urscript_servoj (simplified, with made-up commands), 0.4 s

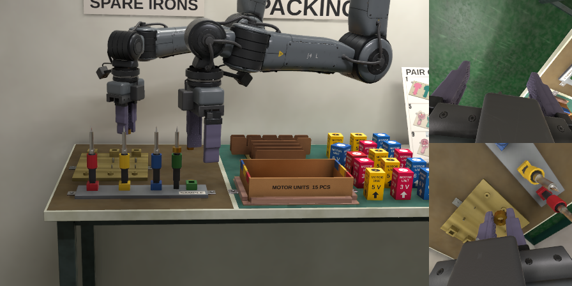R joints 7 -1 -3 84 -42 -92 -86, 448 -165 144, 0 0 -100, 74 67 0, 20. L joints -7 -5 8 110 -18 -102 9, 383 253 205, 0 0 -100, 0 -100 0, 94. Torso joints 647. Base. Camera 736 1310 528, -32 -91 -27, -94 33 3
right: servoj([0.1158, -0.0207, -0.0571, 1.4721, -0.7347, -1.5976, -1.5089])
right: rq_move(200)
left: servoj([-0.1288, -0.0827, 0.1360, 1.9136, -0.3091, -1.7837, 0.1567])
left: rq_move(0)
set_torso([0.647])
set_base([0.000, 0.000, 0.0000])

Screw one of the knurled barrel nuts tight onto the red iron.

right: servoj([0.3498, -0.0974, -0.0548, 1.2862, -0.8166, -1.6779, -1.6690])
right: rq_move(218)
left: servoj([-0.1285, -0.0835, 0.1368, 1.9134, -0.3090, -1.7843, 0.1558])
